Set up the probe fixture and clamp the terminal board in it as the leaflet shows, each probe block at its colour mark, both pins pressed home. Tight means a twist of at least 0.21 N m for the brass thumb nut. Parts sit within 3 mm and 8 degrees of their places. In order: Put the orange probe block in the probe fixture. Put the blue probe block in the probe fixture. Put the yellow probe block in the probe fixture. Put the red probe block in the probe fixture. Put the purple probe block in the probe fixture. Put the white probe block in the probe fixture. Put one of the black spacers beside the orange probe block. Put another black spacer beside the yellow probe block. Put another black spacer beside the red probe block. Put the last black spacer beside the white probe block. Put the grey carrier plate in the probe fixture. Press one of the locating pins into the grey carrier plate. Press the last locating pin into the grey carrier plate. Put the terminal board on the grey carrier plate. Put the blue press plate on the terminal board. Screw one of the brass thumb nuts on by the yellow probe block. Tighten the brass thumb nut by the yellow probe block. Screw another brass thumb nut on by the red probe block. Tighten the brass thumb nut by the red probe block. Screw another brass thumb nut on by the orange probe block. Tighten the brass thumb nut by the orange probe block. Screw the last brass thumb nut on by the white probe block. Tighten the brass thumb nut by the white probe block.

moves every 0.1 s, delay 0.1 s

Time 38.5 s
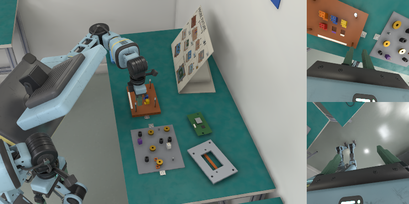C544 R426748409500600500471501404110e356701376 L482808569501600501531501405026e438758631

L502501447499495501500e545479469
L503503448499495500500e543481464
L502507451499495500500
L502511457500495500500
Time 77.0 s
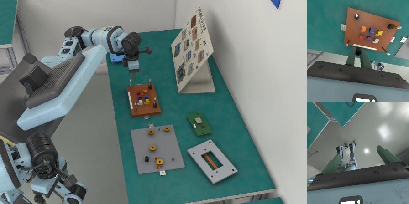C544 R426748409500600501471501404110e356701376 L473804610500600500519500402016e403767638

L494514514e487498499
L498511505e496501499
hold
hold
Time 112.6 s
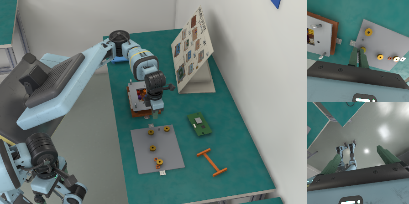C544 R426748409500600501471501404110e356701376 L500812554500600500528500404007e457759619

L480498547501505501500
L482502543501504501500
L485506537500503500500
L488511528500503500500
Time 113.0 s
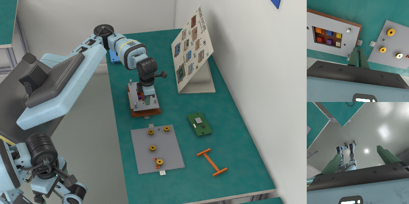C544 R426748409500600501471501404110e356701376 L491811574500600500522500402007e439759631

L492514520
L496514510
L499510503
L500505500
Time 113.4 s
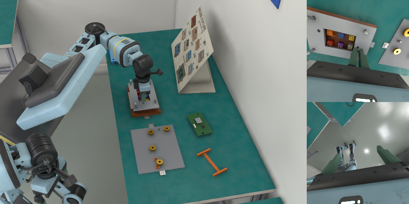C544 R426748409500600501471501404110e356701376 L487816584500600500519500402007e429759635

hold
hold
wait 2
L500501500
L500502500
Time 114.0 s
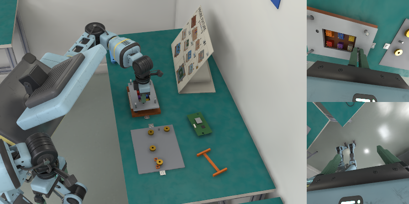C544 R426748409500600501471501404110e356701376 L487818584500600500519500402007e429759635

L500503500
L501505499
L501505499
L500505500
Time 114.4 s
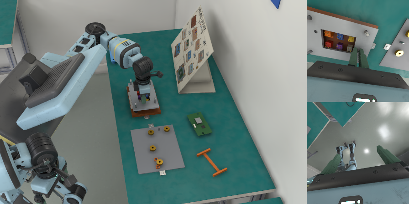C544 R426748409500600501471501404110e356701376 L487820583500600500519500402007e430759634

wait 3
L500504500
L500506500
L500508500
L500510500
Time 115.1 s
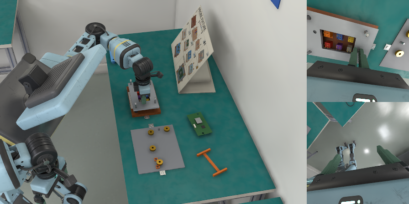C544 R426748409500600501471501404110e356701376 L487820583500600500519500402007e430759634

hold
L500508500
L500504500
L500501500
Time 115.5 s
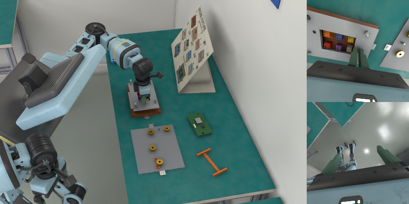C544 R426748409500600501471501404110e356701376 L487820583500600501519501402007e430759634

L500498500
L500497500
L500497500
hold
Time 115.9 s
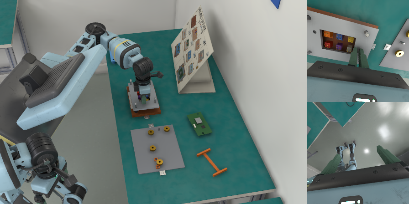C544 R426748409500600501471501404110e356701376 L487820583500600500519500402007e430759634

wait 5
L500501500
L500502500500501500511
hold
hold
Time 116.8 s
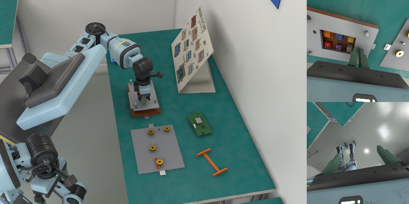C544 R426748409500600501471501404110e356701376 L487820583500600500519500402014e430759634

hold
hold
L500494500
L500487499
L504479493500499500500
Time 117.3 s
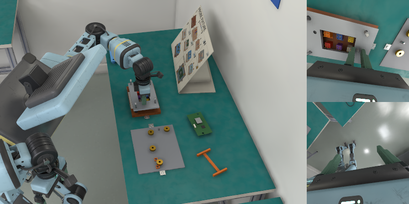C544 R426748409500600501471501404110e356701376 L487819583500600500518500402018e430759634

L508475484500499500504
L515481472
L520491462
L524500456e547497475
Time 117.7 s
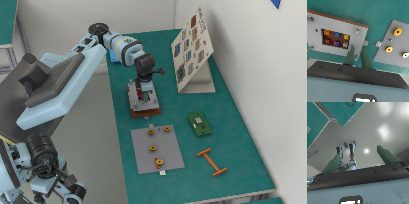C544 R426748409500600501471501404110e356701376 L491810577500600500519500402022e437759632

L524507454e545496472
L523513456
L520518461
L515521472
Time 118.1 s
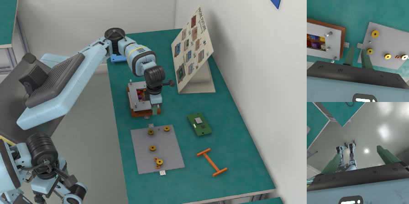C544 R426748409500600501471501404110e356701376 L501813557500600500519500402022e456758620

L509522483
L504518492
L501512498
L500506500
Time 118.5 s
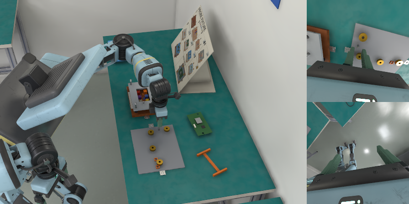C544 R426748409500600501471501404110e356701376 L506821549500600501519501402022e464761613

hold
hold
hold
hold
L500503500
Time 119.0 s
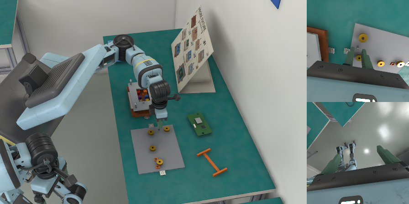C544 R426748409500600501471501404110e356701376 L506823549500600500519500402022e464762613

L500507500
L500511500
L500513500
L500511500
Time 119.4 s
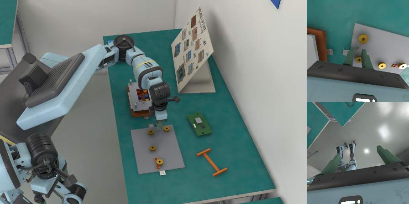C544 R426748409500600501471501404110e356701376 L506826549500600500519500402022e464763613

L500507500
L500503500
hold
hold
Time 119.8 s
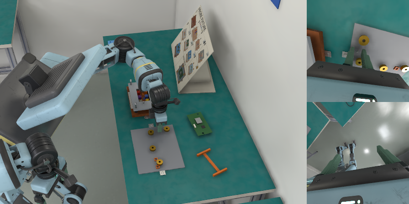C544 R426748409500600501471501404110e356701376 L506829549500600500519500402022e464764613

L500500500500500500478
hold
hold
hold
hold
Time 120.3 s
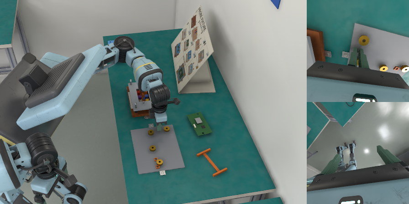C544 R426748409500600501471501404110e356701376 L506829549500600500519500402006e464764613

hold
L500497500
L500492501
L499483505
L497473511
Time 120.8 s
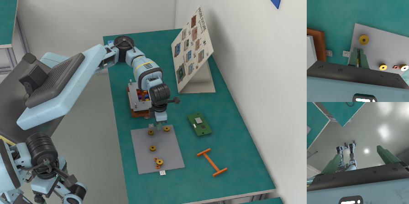C544 R426748409500600501471501404110e356701376 L506827549500600500519500402006e464763613

L495469519
L493471528
L490475537
L488479544
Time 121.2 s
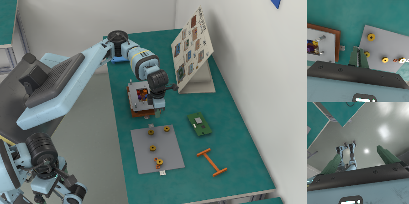C544 R426748409500600501471501404110e356701376 L503814559500600500519500402006e457760619

L487484548
L487488550
L487492551
L487494551
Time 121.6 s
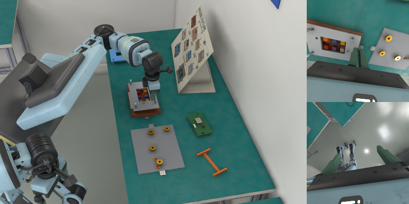C544 R426748409500600501471501404110e356701376 L497807580500600500519500402006e441759630

L487497551
Re501500500 L487500550e464504511
L488506547
L490512541
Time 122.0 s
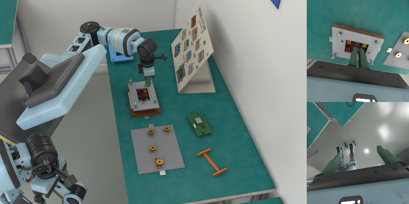C544 R426748409500600501471501404110e356701376 L491807602500600499519499402006e424759636

L492518532
L494521520
L497520510
L499515504
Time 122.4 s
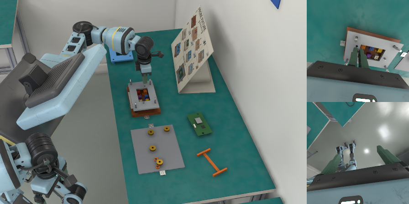C544 R426748409500600501471501404110e356701376 L488815614499600500519500402006e415760638

L500509501
hold
hold
hold
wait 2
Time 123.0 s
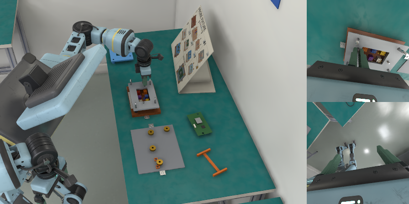C544 R426748409500600501471501404110e356701376 L488818614500600500519500402006e414760638

hold
L500502500
L500504500
L500505500
L500505499
L500505500
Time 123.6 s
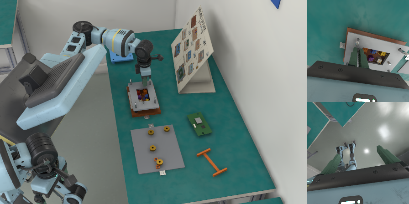C544 R426748409500600501471501404110e356701376 L488819614500600500519500402006e414760638

hold
L500502500
hold
hold
